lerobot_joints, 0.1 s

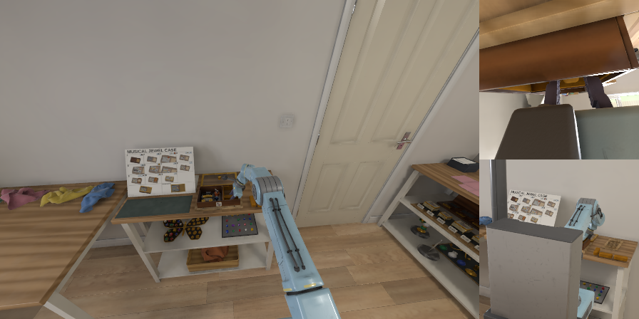R joints -5 70 0 50 15 72 57, 754 154 843, 1 51 -86, -100 0 -1, 32. Torso joints 524. Base. Camera 29 176 1534, 85 -8 -52, -10 -100 0
{"j1.pos": -4.7, "j2.pos": 70.0, "j3.pos": -0.2, "j4.pos": 50.0, "j5.pos": 15.1, "j6.pos": 72.4, "j7.pos": 56.8, "grip.pos": 45, "t1.pos": 523.7, "forward.pos": 0.0, "left.pos": 0.0, "turn_left.pos": 0.0}

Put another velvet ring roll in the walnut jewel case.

{"j1.pos": -5.0, "j2.pos": 67.9, "j3.pos": -0.7, "j4.pos": 50.1, "j5.pos": 13.6, "j6.pos": 74.7, "j7.pos": 56.4, "grip.pos": 45, "t1.pos": 523.8, "forward.pos": 0.0, "left.pos": 0.0, "turn_left.pos": 0.0}
